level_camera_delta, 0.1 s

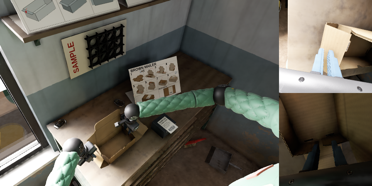R -6 958 655, -11 99 11, -71 -15 69, 29. L -185 947 464, 26 93 26, 66 -37 66, 10. Base. Camera 1026, 5 69 72, 100 -7 0

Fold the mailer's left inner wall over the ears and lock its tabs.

R500510500499500499501 L521489521497500503510 B500500500
